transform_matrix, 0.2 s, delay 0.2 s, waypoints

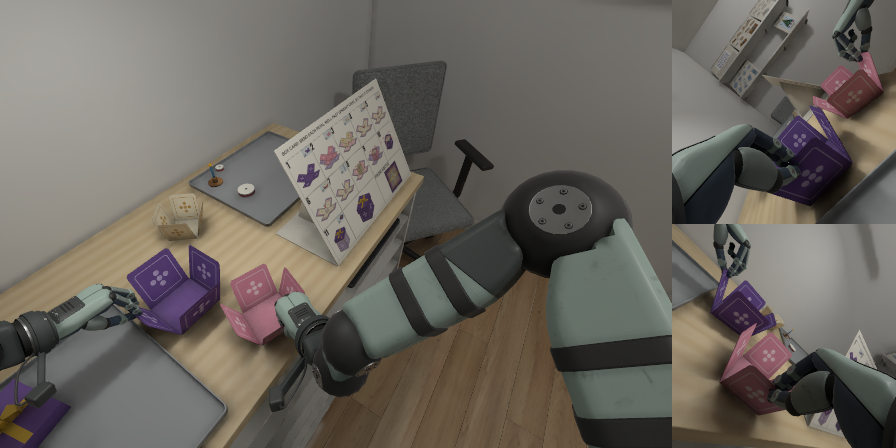R 392 132 76, 26 24 -93, 74 57 36, 0, tips 13 33 104, 19 41 105, 5 43 105, -9 36 47. L 370 408 91, 40 -22 -89, -80 38 -46, 0, tips 13 -34 104, 20 -43 105, 5 -43 105, -8 -36 47. Base. Camera 133 13 611, 69 8 -72, 12 -99 0
right matrix: -0.621 0.739 0.261 0.392 0.783 0.572 0.244 0.132 0.031 0.356 -0.934 0.076; gripper: 0.000; thumb: 0.013 0.033 0.104; index: 0.019 0.041 0.105; middle: 0.005 0.043 0.105; ring: -0.009 0.036 0.047
left matrix: -0.441 -0.803 0.402 0.370 -0.897 0.381 -0.224 0.408 0.026 -0.459 -0.888 0.091; gripper: 0.000; thumb: 0.013 -0.034 0.104; index: 0.020 -0.043 0.105; middle: 0.005 -0.043 0.105; ring: -0.008 -0.036 0.047
base: 0.000 0.000 0.000

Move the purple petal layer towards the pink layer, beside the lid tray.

right matrix: -0.620 0.743 0.255 0.392 0.785 0.575 0.231 0.133 0.025 0.343 -0.939 0.076; thumb: 0.014 0.044 0.100; index: 0.018 0.035 0.102; middle: 0.005 0.039 0.103
left matrix: -0.441 -0.804 0.398 0.371 -0.897 0.383 -0.220 0.407 0.024 -0.454 -0.891 0.087; thumb: 0.014 -0.044 0.100; index: 0.018 -0.038 0.104; middle: 0.005 -0.039 0.103; ring: -0.008 -0.035 0.047
